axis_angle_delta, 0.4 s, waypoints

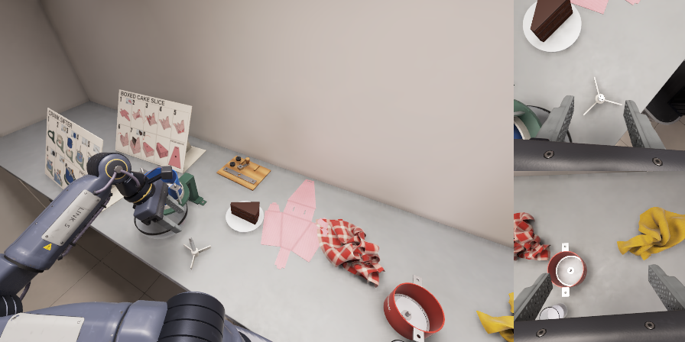R 422 -287 356, 49 9 -87, 18 -98 0, 110. L 237 456 188, 31 -33 -89, -74 -67 0, 56. Base. Head 35 42. Camera 39 48 723, 61 43 -67, 57 -82 0

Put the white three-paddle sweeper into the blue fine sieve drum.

right position: 0.0 0.0 0.0
left position: -0.2 -0.8 -0.5; rotation: -0.62 0.03 -0.79 0.6
